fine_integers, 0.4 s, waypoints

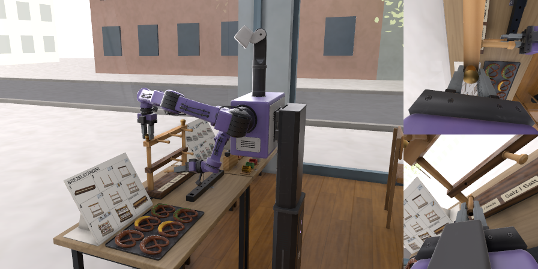R 483 6 145, 97 3 -24, -8 -90 -43, 17. L 619 65 330, 0 0 -100, -99 14 0, 33. Base. Camera -391 1602 792, 40 -88 -24, -91 -41 -1
48265,572,14485,-22140,4731,-17207,1650,61851,6488,33026,-20561,23729,3,3292,0,0,0

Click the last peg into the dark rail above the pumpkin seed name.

50828,710,14974,-19218,5081,-19283,0,61841,6457,33106,-20550,23732,-21,0,2,0,1
